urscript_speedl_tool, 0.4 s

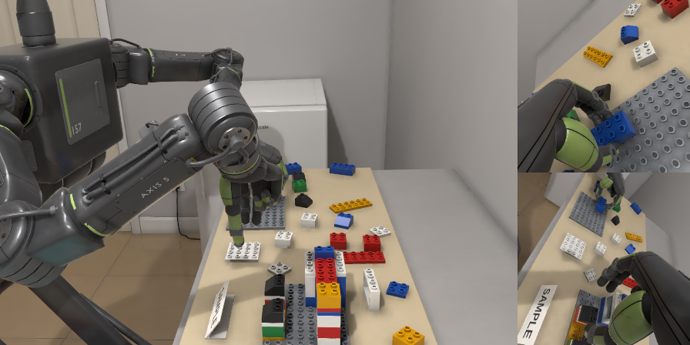R -37 339 647, 0 100 0, 24 0 97, 51, tips 15 14 124, 24 80 125, 6 80 125, -10 41 66, -21 39 60. L -5 461 1059, 1 100 1, -100 1 5, 26, tips 15 -25 124, 24 -66 125, 7 -66 125, -10 -42 56, -22 -42 51. Base. Camera 1312, -2 36 93, 100 5 0

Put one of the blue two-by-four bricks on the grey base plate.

speedl(in_tool([0.000, 0.000, 0.000, 0.00, 0.00, 0.00]), a=5) # right
rq_move(119) # right
set_thumb([0.000, 0.000, 0.000]) # right
set_index([0.000, 0.000, 0.000]) # right
set_middle([0.000, 0.000, 0.000]) # right
set_ring([0.000, 0.000, 0.000]) # right
set_little([0.000, 0.000, 0.000]) # right
speedl(in_tool([-0.006, 0.006, 0.020, 0.00, 0.05, 0.00]), a=5) # left
rq_move(225) # left
set_thumb([0.000, 0.000, 0.000]) # left
set_index([0.000, 0.000, 0.000]) # left
set_middle([0.000, 0.000, 0.000]) # left
set_ring([0.000, 0.000, 0.000]) # left
set_little([0.000, 0.000, 0.000]) # left
set_base([0.000, 0.000, 0.000])
